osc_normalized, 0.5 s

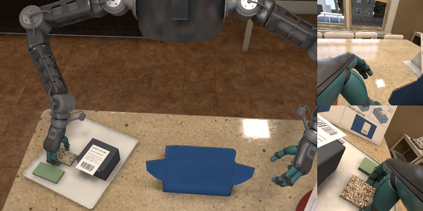R 481 -440 18, 1 1 -100, 94 -35 1, 51, tips 14 8 124, 24 73 125, 6 74 125, -10 40 60. L 609 327 212, 0 -64 -77, -100 1 0, 63, tips 15 -8 124, 24 -85 125, 7 -86 125, -10 -40 66. Base. Camera 1222 31 1150, -67 -7 -74, -8 100 -2

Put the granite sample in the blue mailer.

[0.002, 0.000, 0.242, 0.000, 0.000, 0.000, 0.26, 0.005, 0.009, -0.005, 0.000, 0.000, 0.000, 0.000, -0.008, -0.003, 0.000, 0.006, -0.011, 0.000, 0.000, 0.000, 0.000, 0.000, 0.000, -0.31, 0.000, 0.000, 0.000, 0.000, 0.000, 0.000, 0.000, 0.000, 0.000, 0.000, 0.000, 0.000, 0.000, 0.000, 0.000]
